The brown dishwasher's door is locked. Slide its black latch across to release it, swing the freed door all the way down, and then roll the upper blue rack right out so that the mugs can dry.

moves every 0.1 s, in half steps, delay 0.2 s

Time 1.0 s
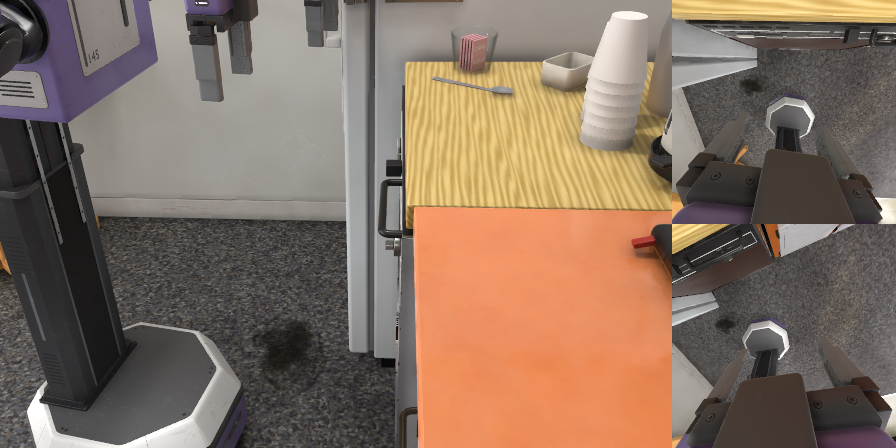C531 R462582467500600500476500403094e381532444 L491597569500600500475500403094e432511621

hold
R500502500 L500502500
R500510500e500510500 L500510500e500510500
R500522500e500522500 L500522500e500522500
R500534500e500536500 L500534500e500536500
R500546500e500546500 L500544500e500544500
R500556500e500552498 L500556500e502550500
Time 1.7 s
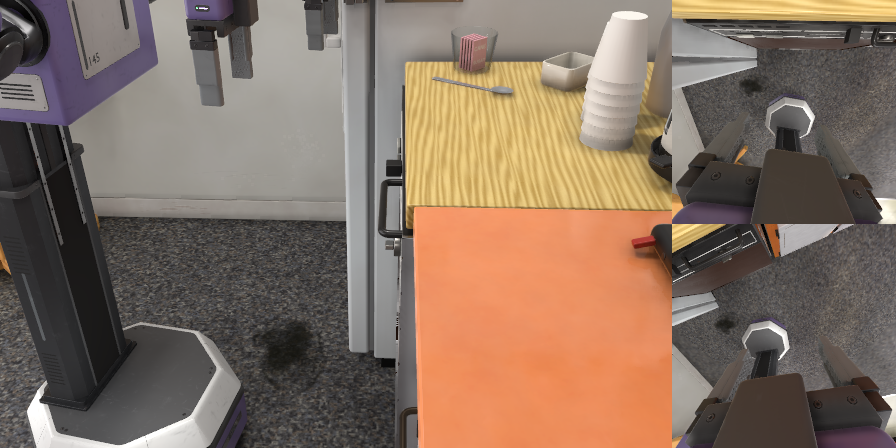C531 R462586467500600500476500403094e382535444 L491600569500600500475500403094e432514621

R500564500e500554498 L500564500e502552499
R500560500e500554498 L500560500e502552499
R500554500e500552500 L500554500e500552500
R500550500e500552500 L500550500e500552500
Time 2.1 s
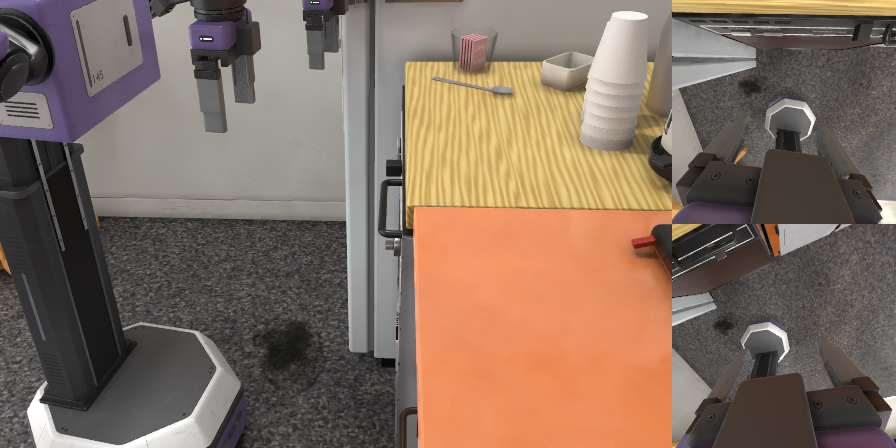C531 R462596467500600500476500403094e382544443 L491610569500600500475500403094e433523620

R500550500e500552500 L500552500e500552500
R500550502e500552500 L500550500e500552500
R500552500e500552500 L500552500e500552500
R500550500e500552500 L500550500e498552501
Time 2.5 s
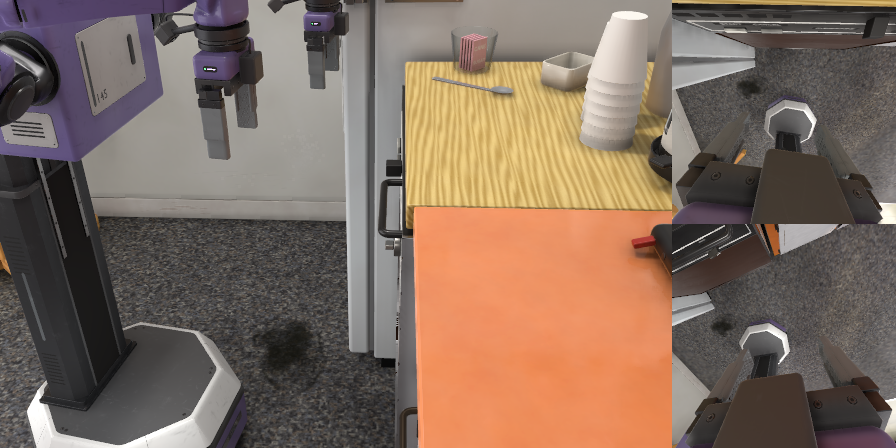C531 R462605467500600500476500403094e382553443 L491619569500600500475500403094e433532620

R500552500e500552500 L498552500e500552502
R500548500e500550500 L498550501e498552501
R500550500e500552500 L500552502e500552500
R500552500e500552500 L500552500e500552500
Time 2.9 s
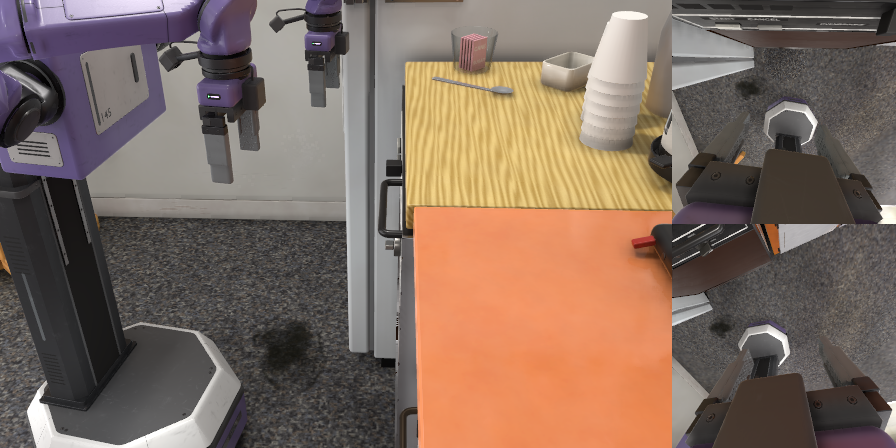C531 R462615467500600500476500403094e382562443 L491629569500600500475500403094e433541620

R500550502e500552500 L500550500e500552500
R500554500e500552500 L500552500e500552500
R498552500e500552500 L500550500e500552500
R498552500e500552500 L500552500e500552500
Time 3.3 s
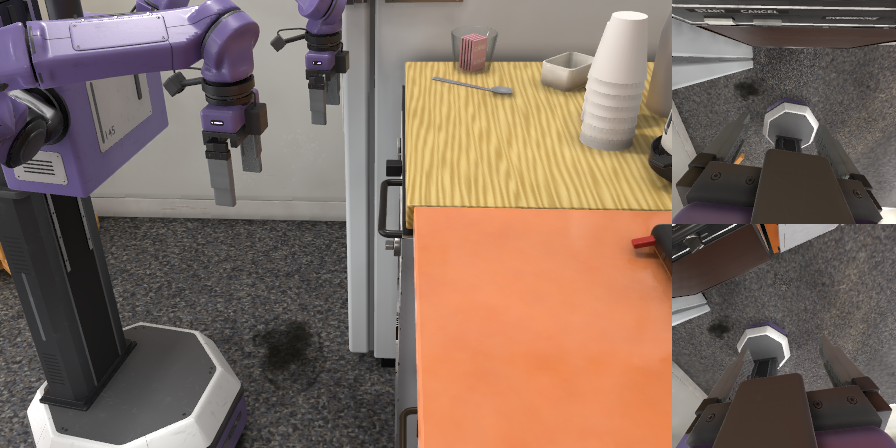C531 R462622467500600500476500403094e382571443 L491637569500600500475500403094e433550620

R500550500e500552500 L500550500e500552500
R500550500e500550500 L500550500e500552500
R500550500e500550500 L500550500e500552500
R500548502e500550502 L500548500e498550500
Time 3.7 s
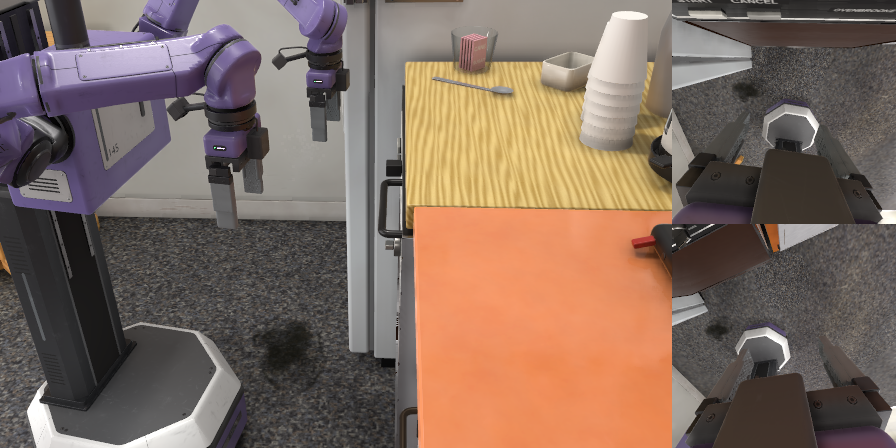C531 R462631466500600500476500403094e382580443 L491646569500600500475500403094e433559620

R500540502e500548502 L500542500e496550501
R500528500e500538502 L500530500e495540503
R500516500
R500506500
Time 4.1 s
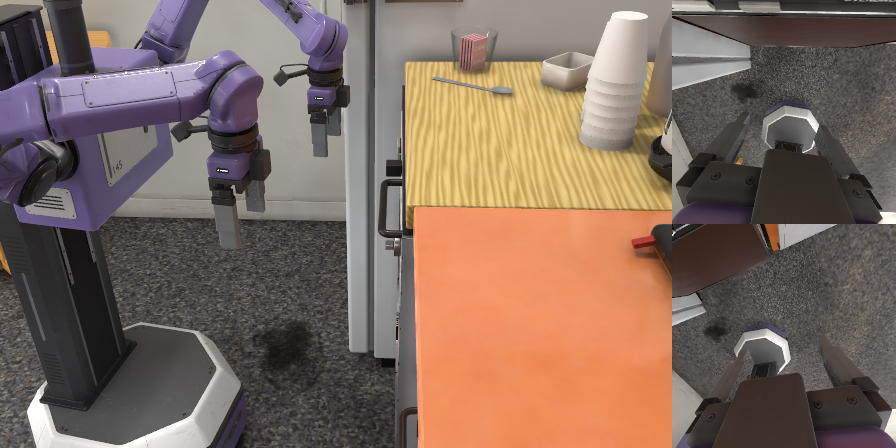C531 R462639467500600500475500403094e381588444 L491653569500600500475500403094e432567620

hold
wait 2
R501502502502502499500 L500500498500500498500
R507502506505506497500 L501500496499500496500
R514502510510510492500 L505496489498498491500
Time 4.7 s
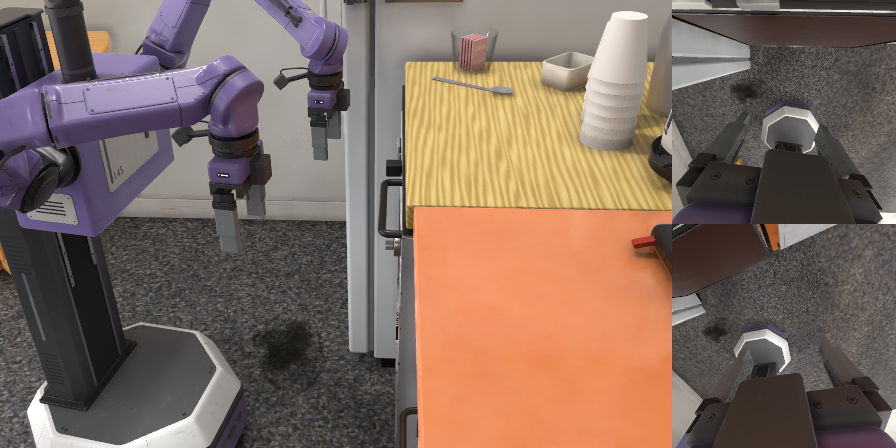C531 R462639467500600500475500403094e382589444 L491654569500600500475500403094e432568621

R521502513515516489500 L508494483498498489500
R528502519520522484500 L512492474497498485500
R536502523525526481500 L514490468497498479500
R539502526527528480500 L517488463496496474500
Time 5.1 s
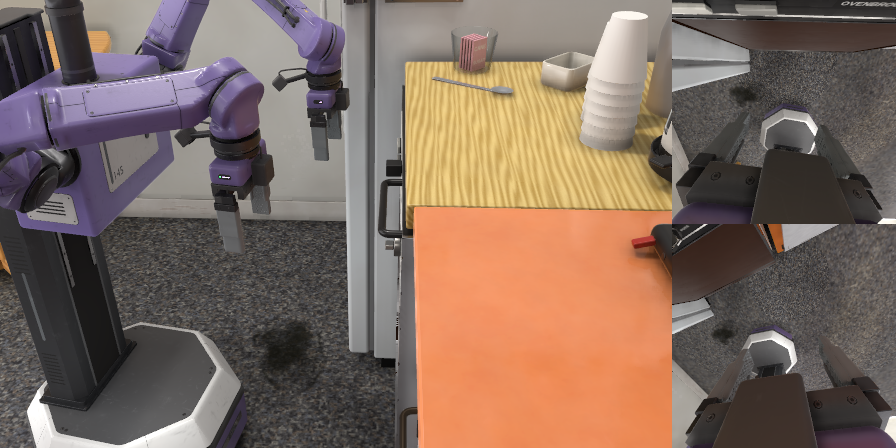C531 R466640469506600508468509406094e381590443 L493653567506600499476501403094e431567619

R539502526527528480500 L518486459494496472500
R539502526527528480500 L520484458495496470500
R541500526527528480500 L521484456495496470500
R541500526527530480500e492526484 L521482456495496470500
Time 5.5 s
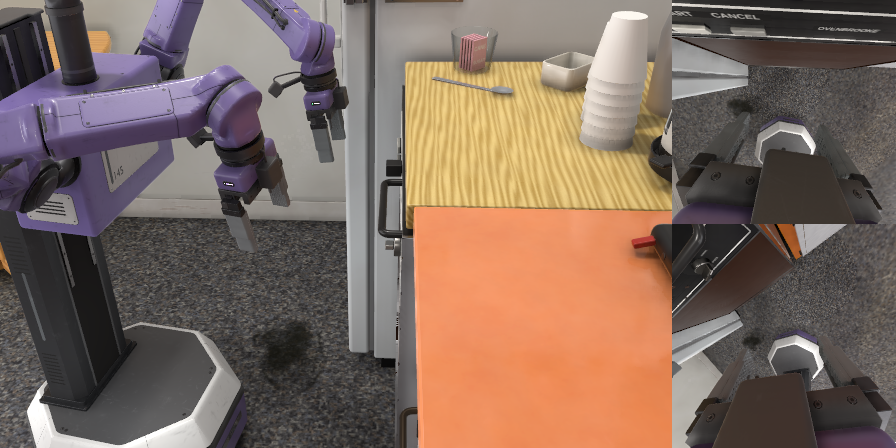C531 R471640473518596520456526414094e380593440 L495651561519598497478501402094e426565614

R540500524528530478500 L521482456493496470500
R540500524528530478500 L520482458493496470500
R540498524528528478500 L520482458495496470500
R541498524527528480500 L520480458495496470500e469498458
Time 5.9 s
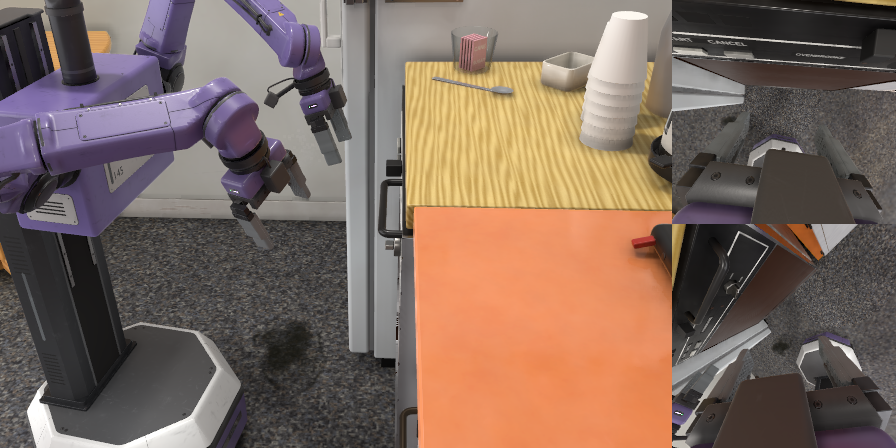C531 R479640477536588531445547430094e379597438 L499648552539592494482502402094e420564607

R540498524527528480490 L521480456495496470493e474502461
R542498522527528480500 L519480455493496470500e477504466
R540498522527528480491 L519480455495496470493e476506461
R540498520527530480500 L518480457495496470500e475508457
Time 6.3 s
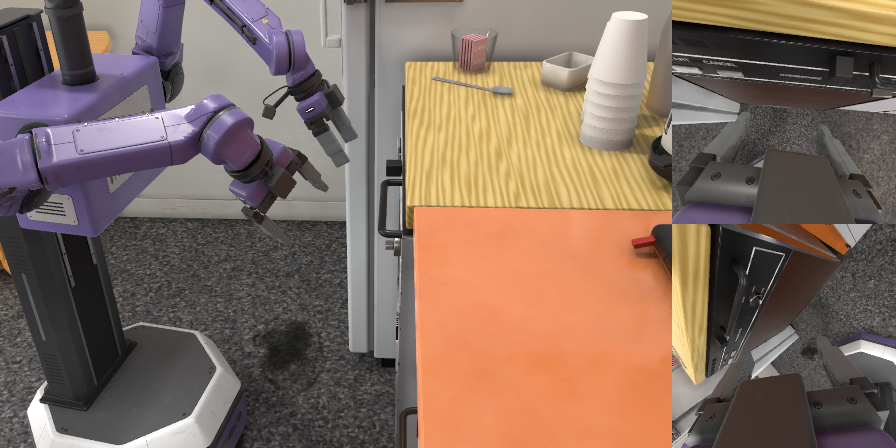C531 R486640482551577537442563449084e378600436 L503645545555584493484502401087e416564600

R537498519526528479500 L518482459494496472500e479508460
R526498512518520486500 L513488472497498479500e503504488
R513498507 L506494485e533500524
Le559500553
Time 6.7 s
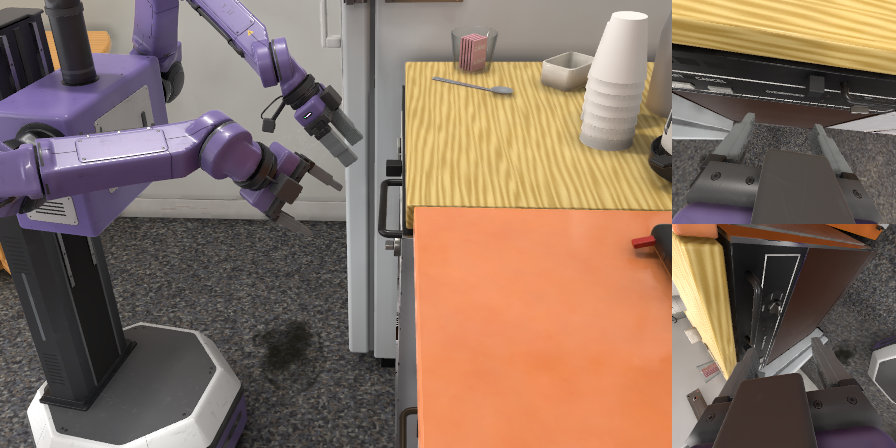C531 R492640484564566539443575467075e378601436 L506642538567574492487502401080e413566594

Le574506567
Le582514571
Le588524572
R500500500500500500490 L500500500498500500493e590534571
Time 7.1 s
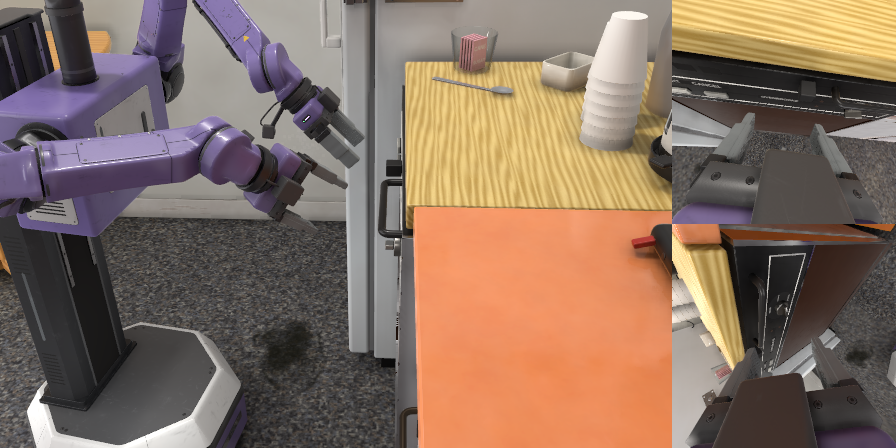C531 R493639485567564538443577470075e377601436 L506641537569572492487502401080e424566604

R511500507507508496500 L506494491498498493500e573534546
R524500512515516489489 L512488476496498483492e537524507
R533498516523524483500 L517482465495496476500e505508472
R538498515526528479490 L516482461496496474493e488500456
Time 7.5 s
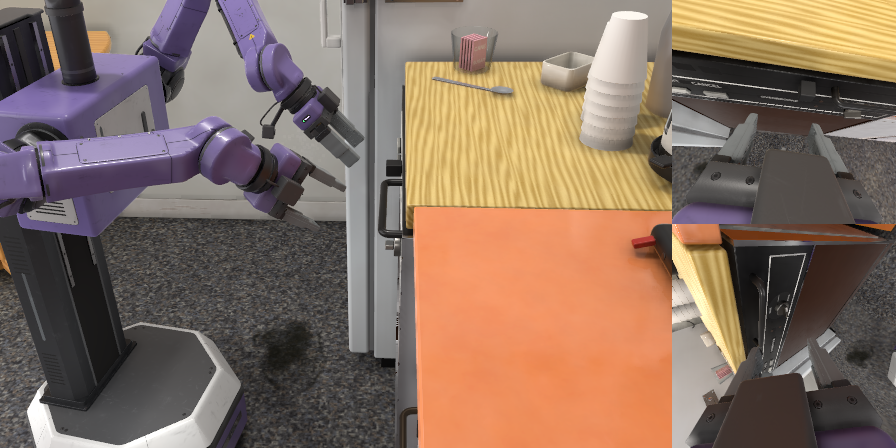C531 R495640486569561538444579475055e378600436 L507640536571570492488501401065e436571612

R535496517526526479500 L512482466495498476500
R530498520523524483491 L510486474496498481493
R523498516517518488500 L508490483497498485500
R515496508513512491500 L505494489
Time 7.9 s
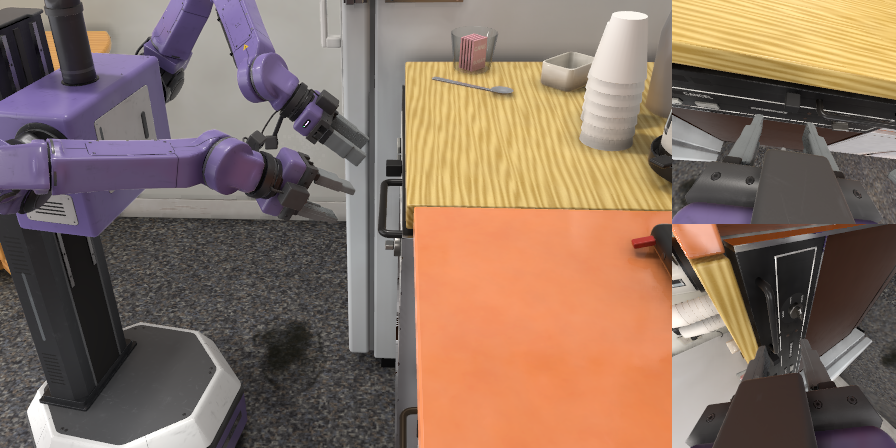C531 R500639488580549535450586494036e381592441 L509638530580560492490500401051e434571605

R508494500508508494500 L503496495499500494500
hold
hold
hold
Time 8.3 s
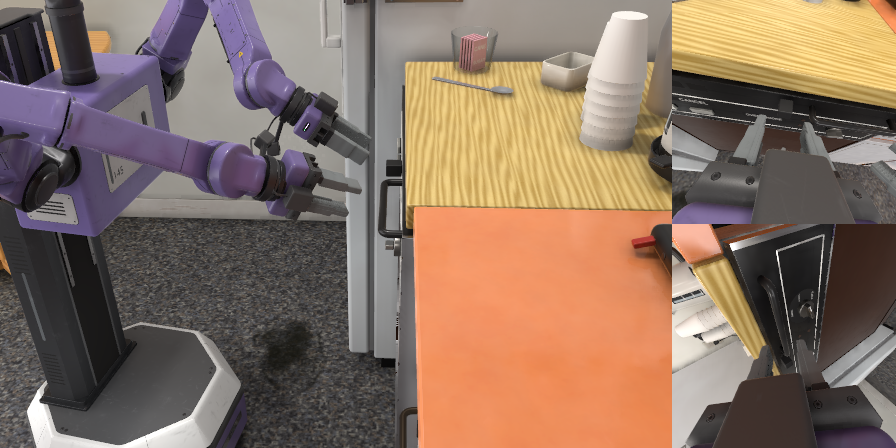C531 R503639490585542532455589503036e383578455 L510637529583555492490500400051e433571602

hold
R506502501 L506506499
R511506505 L515512497
R520510509 L530520497
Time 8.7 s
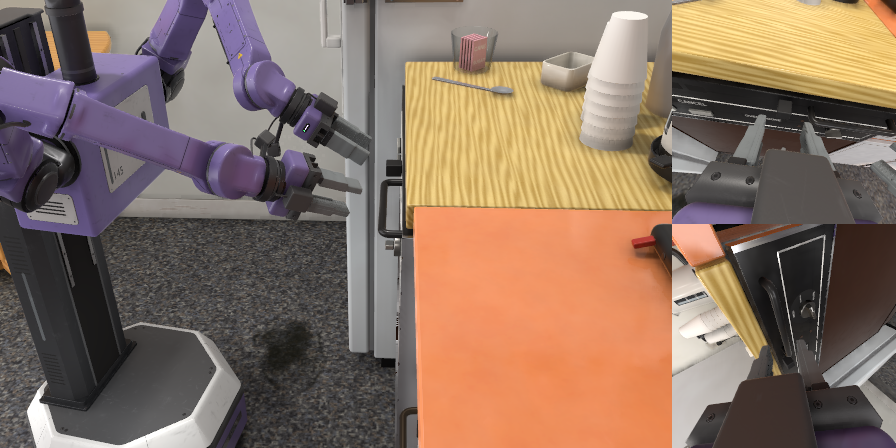C531 R503639490585542532455589504036e384577455 L510637528583555492490500400051e433571602

R528514511 L540528497
R534516512 L548530497
R536518515 L548532497e534530488
R536516513 L540526495
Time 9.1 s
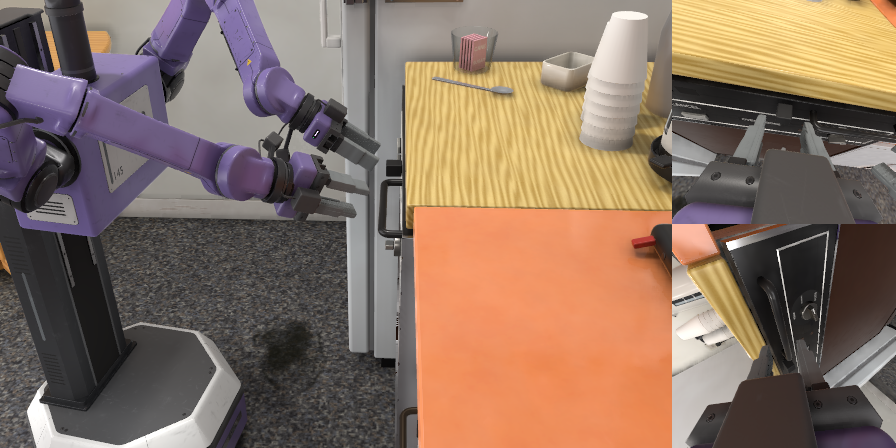C531 R507641491585542532455589504036e389577458 L516641528583555492490500400051e437575600

R536516513 L532520497
R534518512
R532516512 L506504499500500500460
R528512513 L500500500500500500460
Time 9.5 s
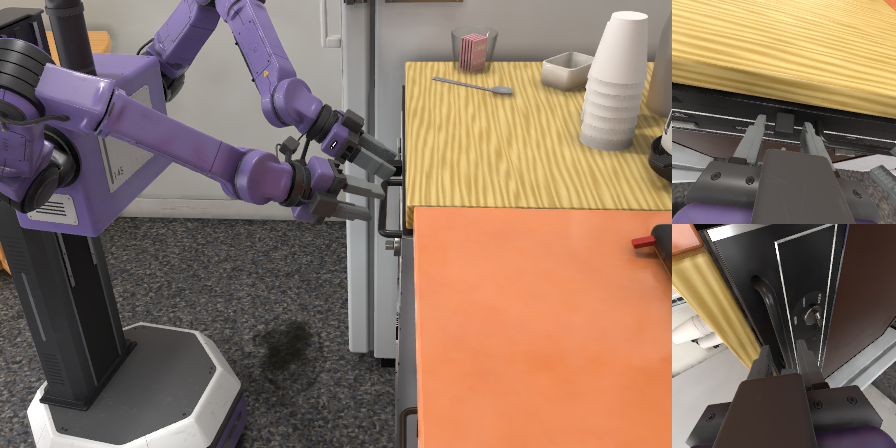C531 R514644493585542532455589504036e396578462 L522645527583555492490500400051e441578598

R520508509 L500500502500500500461
R513506505 L502500511
L501500523
L502500542
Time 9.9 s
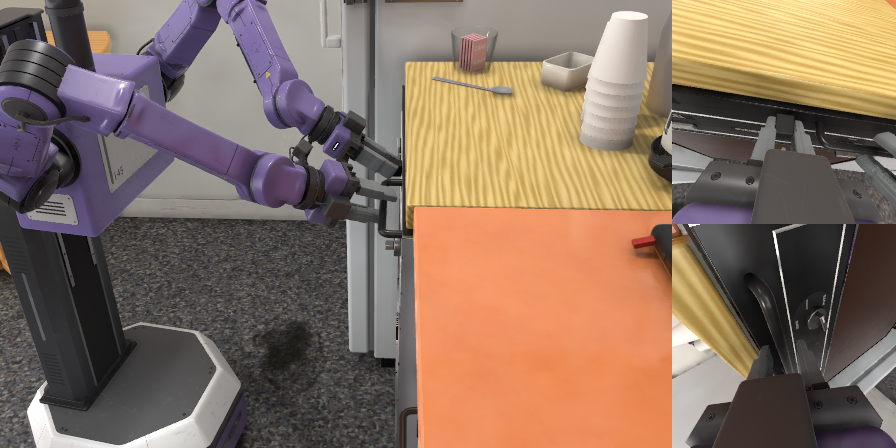C531 R518646495585542532455589504036e401579464 L522645527583555492490500400025e441578598

R500500502500500500464 L503500554
L505500563e499484547
L505500563e500486549
L505500557
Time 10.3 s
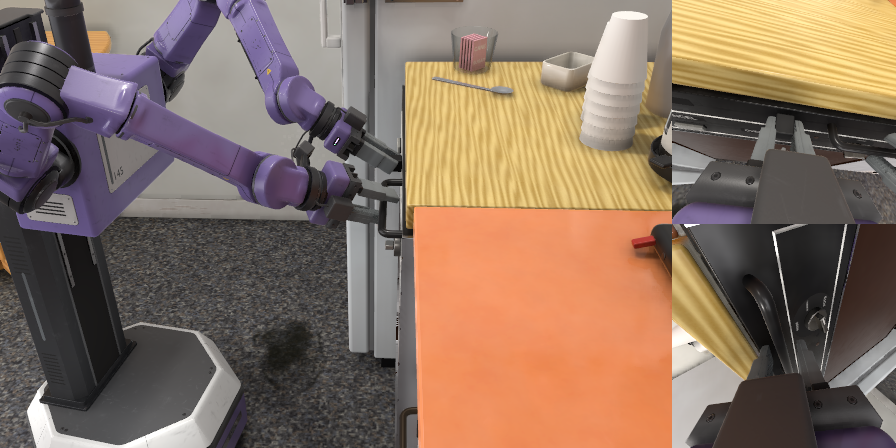C531 R518646495585542532455589504012e401579464 L523645534583555492490500400025e440576604

L503500546
L501500529
hold
hold
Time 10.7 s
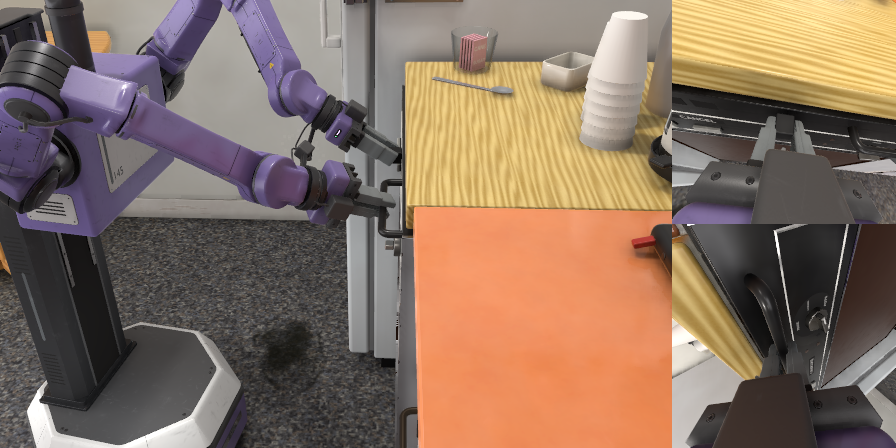C531 R518646495585542532455589503012e401579464 L523645540583555491490499401025e440574609

hold
L502500511502498500526
L500500502
L490494500500498502500
L477486492497498503500
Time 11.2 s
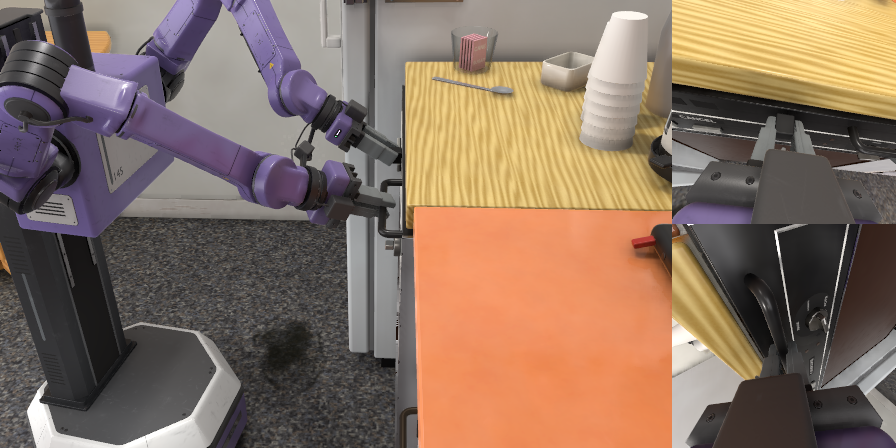C531 R518646495585542532455589503012e401580463 L524645541583555492491500400043e440574609

L457470500495496505500
R500500502 L440456510490490506500e462470528
L439444524483484510500
R498500501 L451442540476478515500
